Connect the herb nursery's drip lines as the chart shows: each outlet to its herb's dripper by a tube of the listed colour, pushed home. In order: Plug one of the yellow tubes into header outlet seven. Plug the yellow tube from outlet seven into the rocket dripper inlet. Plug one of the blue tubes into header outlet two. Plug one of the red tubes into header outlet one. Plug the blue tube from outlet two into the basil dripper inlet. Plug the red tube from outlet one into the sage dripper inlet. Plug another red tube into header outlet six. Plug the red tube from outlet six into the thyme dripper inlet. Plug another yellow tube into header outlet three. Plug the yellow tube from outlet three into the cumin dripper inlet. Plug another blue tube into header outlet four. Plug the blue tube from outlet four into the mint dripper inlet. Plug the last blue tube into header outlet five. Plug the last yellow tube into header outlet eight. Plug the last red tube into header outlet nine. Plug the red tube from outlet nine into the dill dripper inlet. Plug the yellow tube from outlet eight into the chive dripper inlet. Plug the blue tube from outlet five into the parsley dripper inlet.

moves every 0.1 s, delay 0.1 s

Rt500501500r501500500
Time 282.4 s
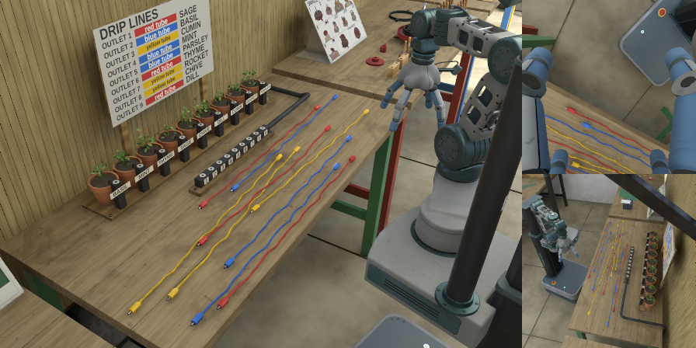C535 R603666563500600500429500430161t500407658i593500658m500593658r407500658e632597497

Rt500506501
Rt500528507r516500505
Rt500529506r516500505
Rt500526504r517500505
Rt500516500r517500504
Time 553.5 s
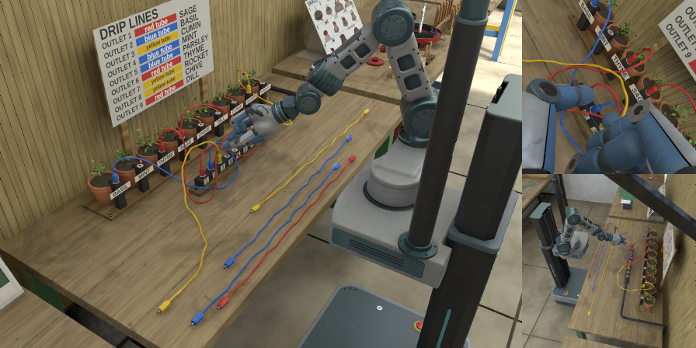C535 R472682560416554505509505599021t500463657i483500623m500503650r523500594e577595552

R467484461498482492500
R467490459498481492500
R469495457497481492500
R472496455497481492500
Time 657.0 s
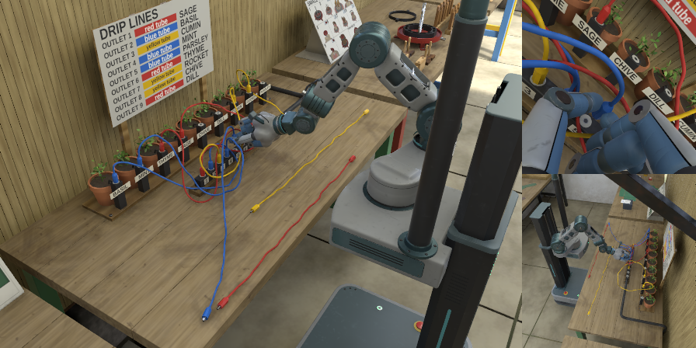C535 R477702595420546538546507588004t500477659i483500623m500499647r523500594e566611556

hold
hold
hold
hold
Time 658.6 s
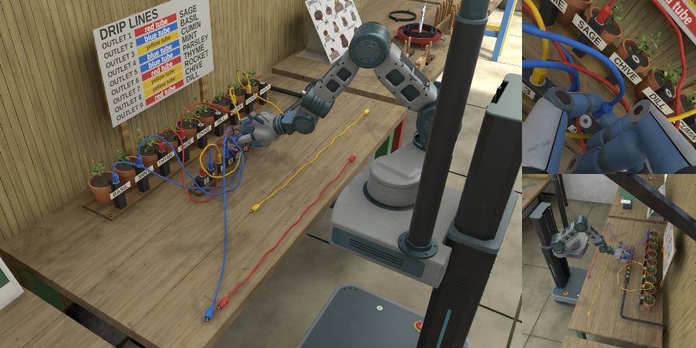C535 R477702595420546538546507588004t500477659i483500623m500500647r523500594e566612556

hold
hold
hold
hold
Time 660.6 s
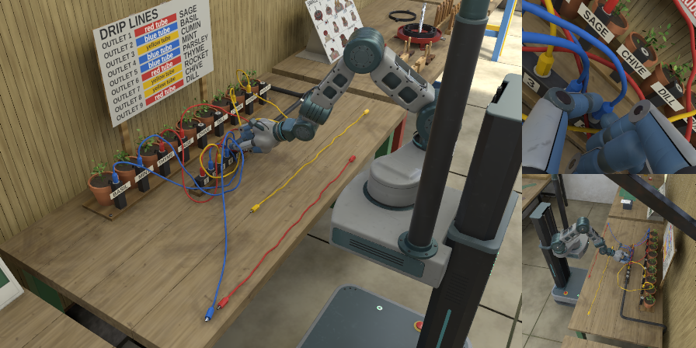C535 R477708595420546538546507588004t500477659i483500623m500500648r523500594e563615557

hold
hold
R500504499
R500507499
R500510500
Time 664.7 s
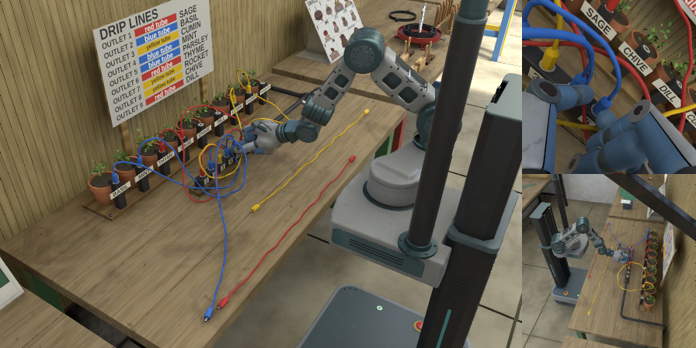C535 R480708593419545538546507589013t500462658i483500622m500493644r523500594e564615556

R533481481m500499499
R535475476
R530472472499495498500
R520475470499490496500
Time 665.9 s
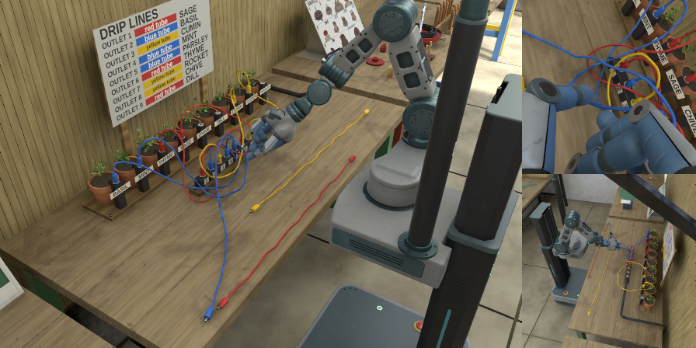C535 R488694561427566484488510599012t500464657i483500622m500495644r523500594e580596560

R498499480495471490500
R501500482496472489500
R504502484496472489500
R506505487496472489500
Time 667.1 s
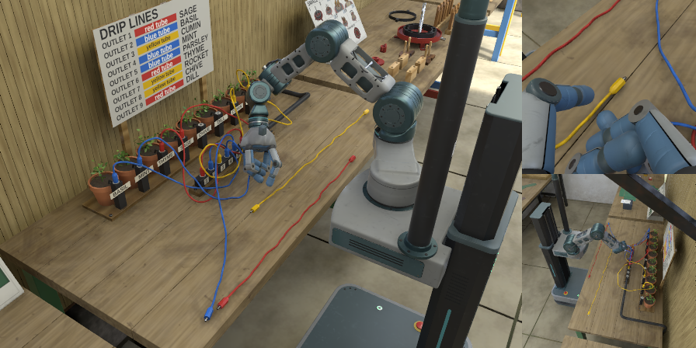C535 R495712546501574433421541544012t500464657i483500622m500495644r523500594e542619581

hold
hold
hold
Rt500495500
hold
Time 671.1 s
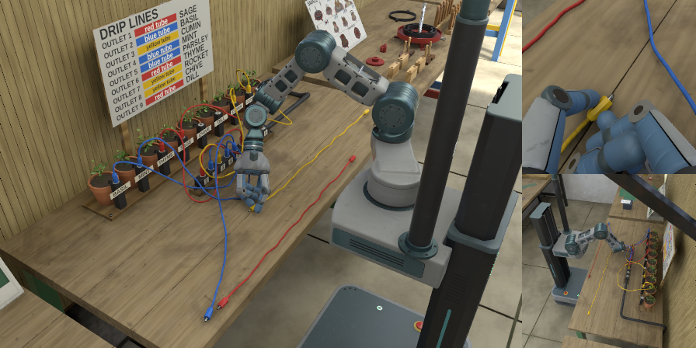C535 R488724534495574433425542552005t500472660i483500622m500495645r523500594e534623576

R498480501m500490491e512487496
R500467499t500520491m500490491e514482495
R500462499t500520491m500490492e515479495
R500474500t500520491m500491493
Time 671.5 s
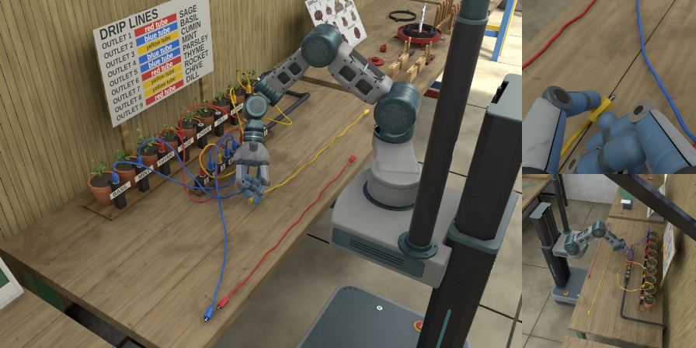C535 R488714534494575434425540553005t500474660i483500623m500497645r523500594e538619575

Rm500491494
R500500500
hold
hold
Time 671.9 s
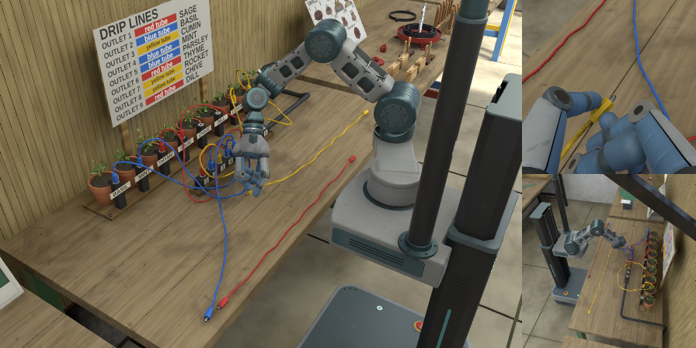C535 R488710534494575434425540553005t500475660i483500623m500498646r523500594e540615574

hold
R505492505505496502500
R511484511510491504500
R518477517515486506500
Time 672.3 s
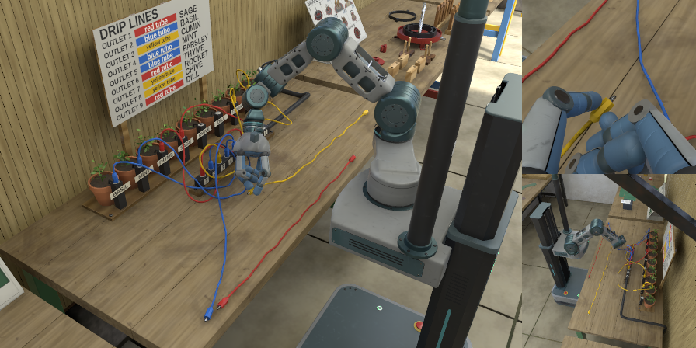C535 R489708536495578438423536552005t500475660i483500623m500498646r523500594e542614573

R520474520519483507500
R520472522521482508500
R520474523521481508500
R517478525521481508500
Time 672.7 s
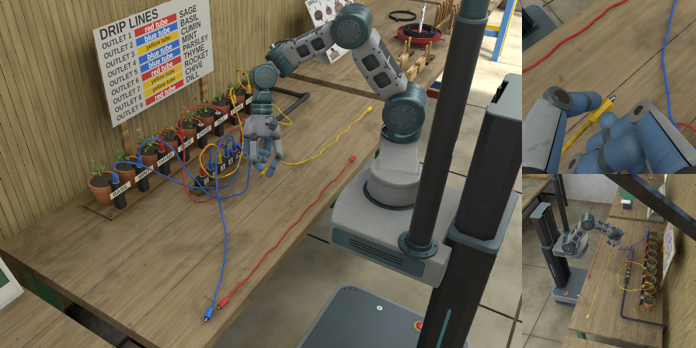C535 R497698545498591459409515538005t500475660i483500623m500498646r523500594e555603566

R513481526521482507500
R511483526521482507500
R509485528521481507500
R507487529521481508500
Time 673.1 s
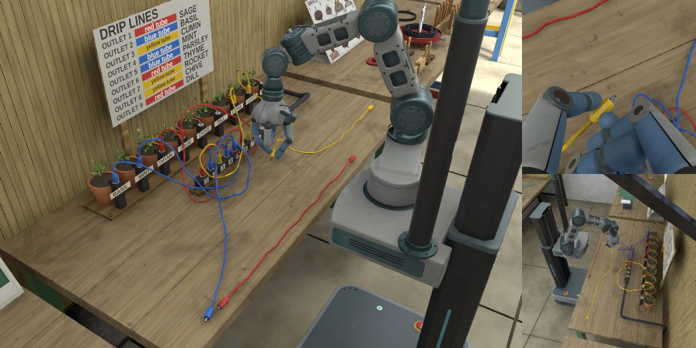C535 R503690557494599486401496514005t500475660i483500623m500498646r523500594e570595558

R505489530522482508500
R505491530522482508500
R505491531522481508500
R504491532522481508500
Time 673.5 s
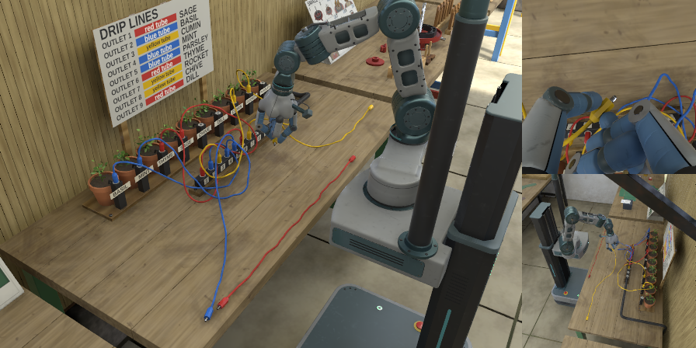C535 R505686570482598512403484484004t500475660i483500623m500499646r523500594e580592554

R503492532522482508500
R502494532522482508500
R500496533521482508500e516500494
R497498534521481509500
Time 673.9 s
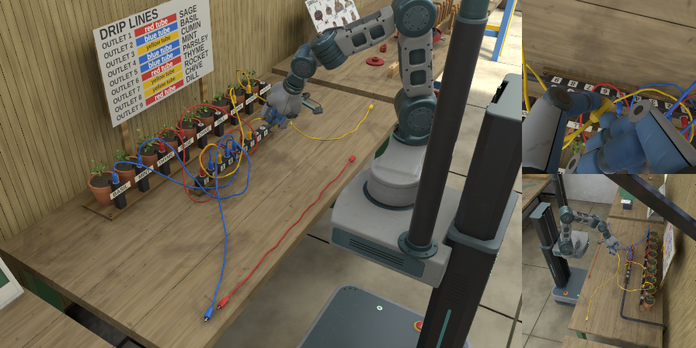C535 R505682584465588533413483453004t500475659i483500623m500499646r523500594e588590551

R495500535521481509500
R492502536521482509500
R490504536521482509500
R489506536521481509500
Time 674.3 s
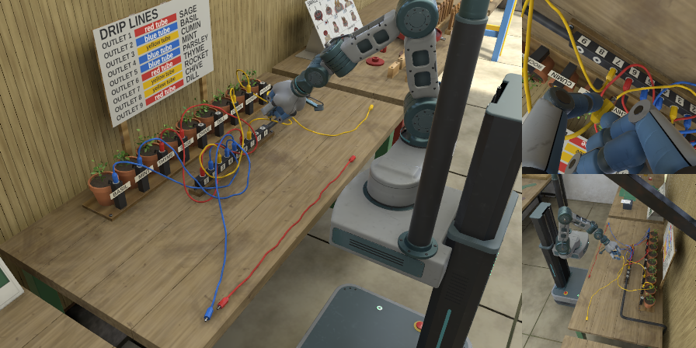C535 R502682599445571544431491428004t500477659i483500623m500500647r523500594e591591551

R488506536520482509500
R489506532518485508500
R492504526514488506500
R496502515508493504500
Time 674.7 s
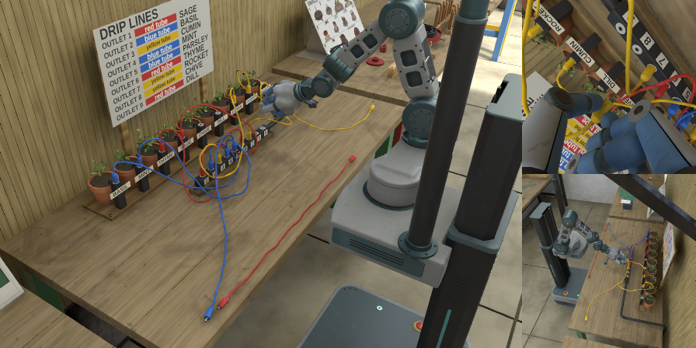C535 R497685613427552545451506413004t500477659i483500623m500500648r523500594e584594559

R499500506
hold
hold
hold
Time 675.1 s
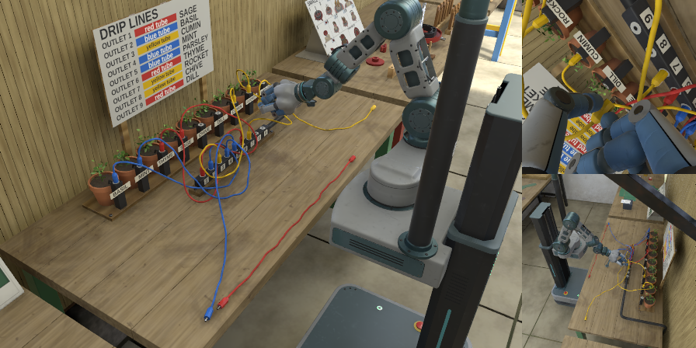C535 R496684615424548544454508412004t500477659i483500623m500500648r523500594e583596563

hold
hold
hold
R497511501
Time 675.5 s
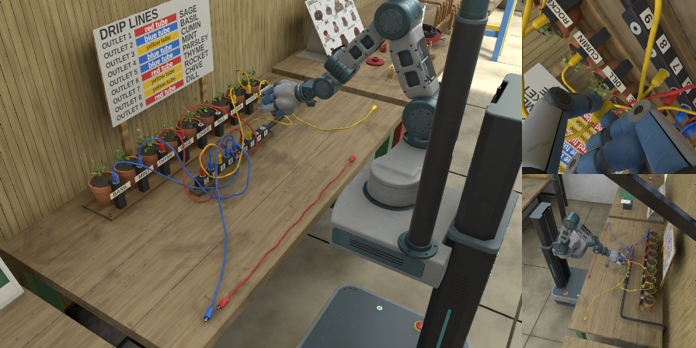C535 R496685615424548544454508412004t500477659i483500623m500500648r523500594e583596563

R494521503
R493527504
R494526504
R494525503
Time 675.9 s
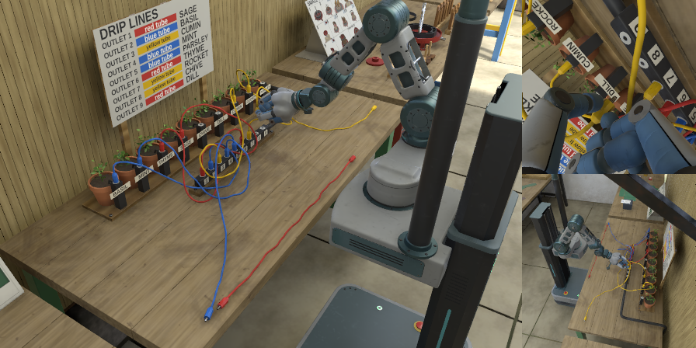C535 R494693616424548544454508412004t500477659i483500623m500500648r523500594e577600567

R494524503501499500500
R496516502
Re498506501
hold
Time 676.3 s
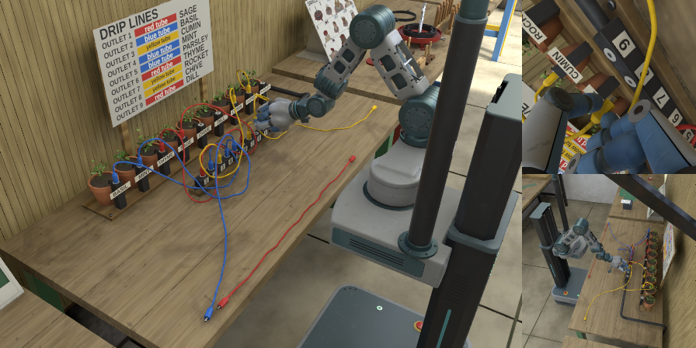C535 R492701617424548544455509411004t500477659i483500623m500500648r523500594e570605572

hold
hold
hold
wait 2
R500508501499501501500
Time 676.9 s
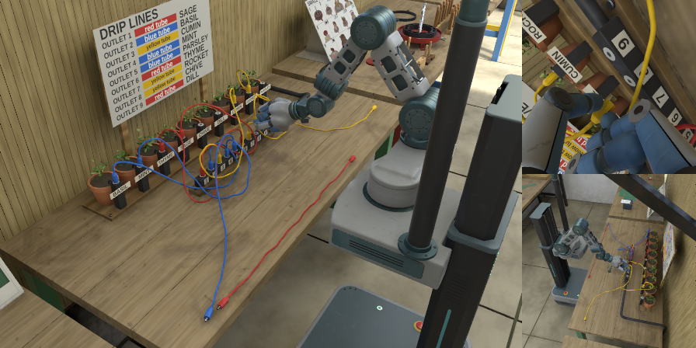C535 R492701617424548543455509411004t500477659i483500623m500500648r523500594e570606572

R501516502
R501515501
R500509500
R500506500
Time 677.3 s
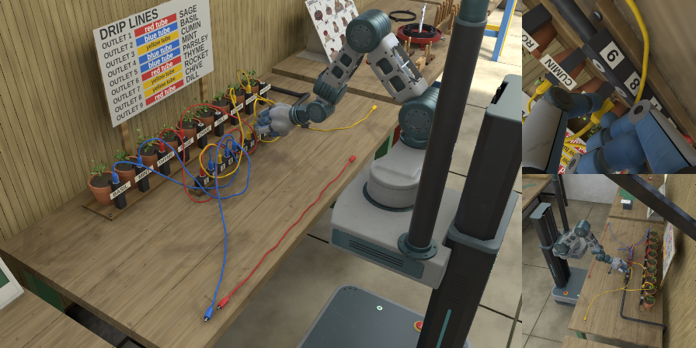C535 R492706618424548544454507411004t500477659i483500623m500500648r523500594e568609574

R499506501
R500505501
R500504500
R500503500
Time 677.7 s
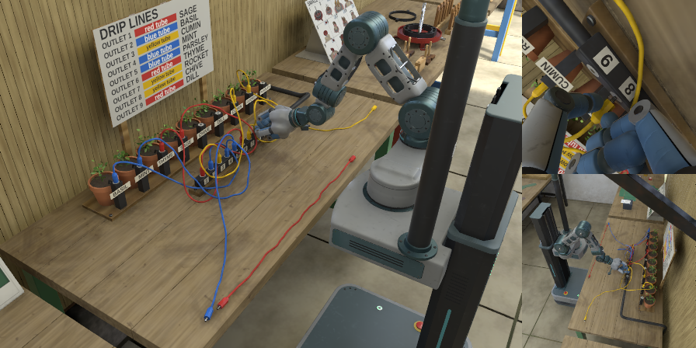C535 R492708617423547544454507411004t500477659i483500623m500500648r523500594e567610575

R500504501
hold
hold
hold
R500505500
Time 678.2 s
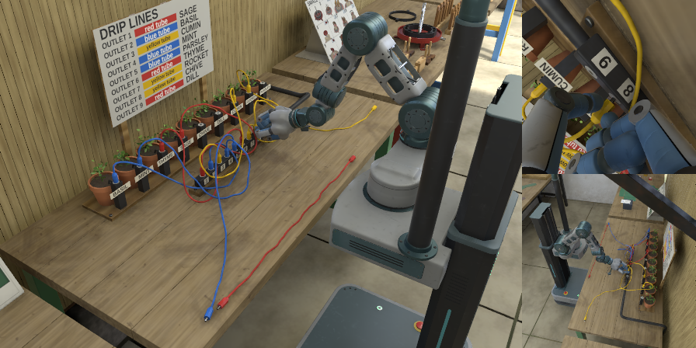C535 R492708617423547544454508411004t500478659i483500623m500500648r523500594e566611575

R500508500
R500511500
R501513501
hold
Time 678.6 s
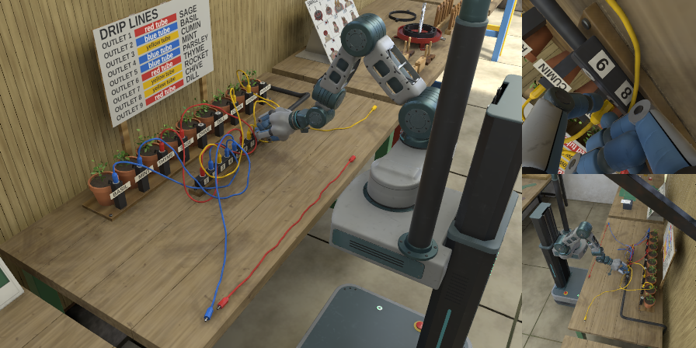C535 R492710617423546544454508412004t500478659i483500623m500500648r523500594e565612576

hold
R500503500
R500499500
R500499500
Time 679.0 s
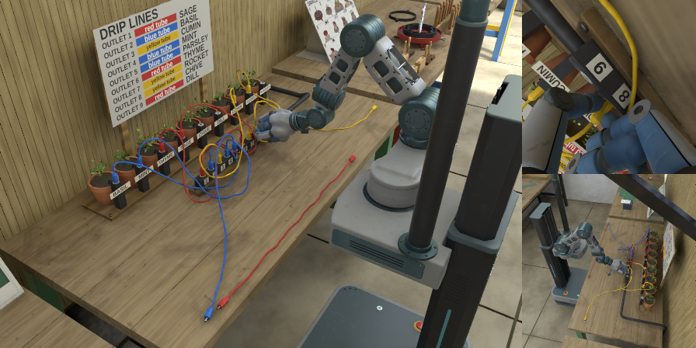C535 R492710618423547544454508411004t500478658i483500623m500501648r523500594e565613576

R500499500
hold
hold
Rt500493498m500491494
Rm500490493
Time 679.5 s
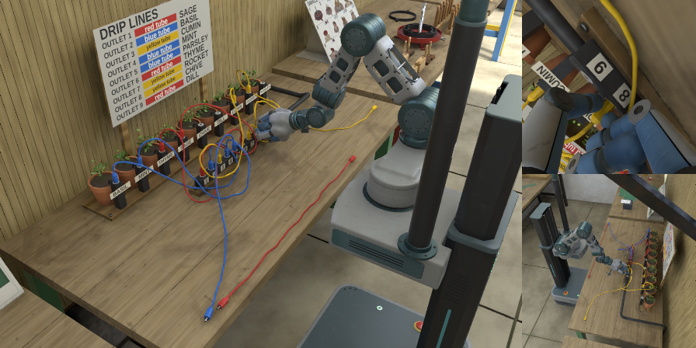C535 R492710618424548544454508411004t500478658i483500623m500501648r523500594e565612576

Rt500493498m500490492
Rt500493497m500490492
Rt500490499m500490492
Rt500486502m500490492
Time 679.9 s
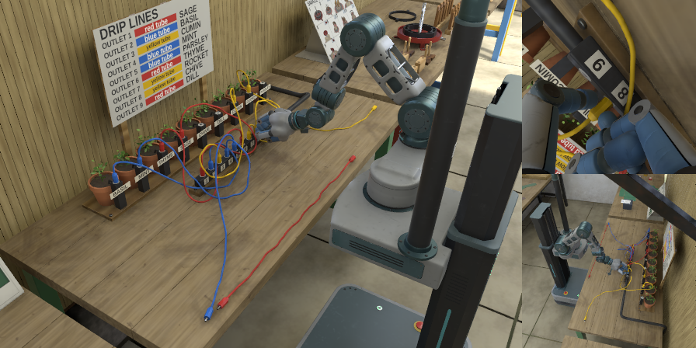C535 R492710617423548543454507411009t500468655i483500622m500496645r523500594e565612576

Rt500490503
Rm500491492
Rm500491492
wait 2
R508498499
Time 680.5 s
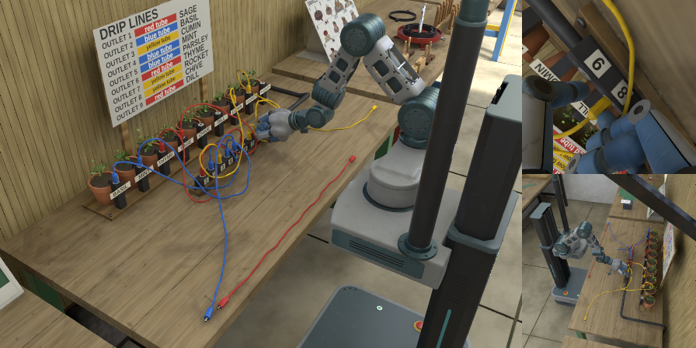C535 R492710617423548543455507411020t500457658i483500622m500495644r523500594e565612576

R515496495m500491493
R523492490
R527488485t500501500m500497498
R532481481t500502499m500498499
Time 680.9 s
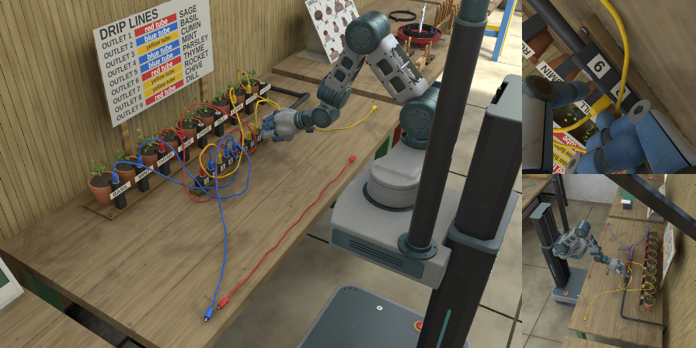C535 R498708615424548544454508412018t500457658i483500622m500494643r523500594e569609574

R536474481500501500500t500502500m500499500
R538469485499504499500e549476461
R536470491498508498500t500501500e552479452
R531477503496515495500e535485456
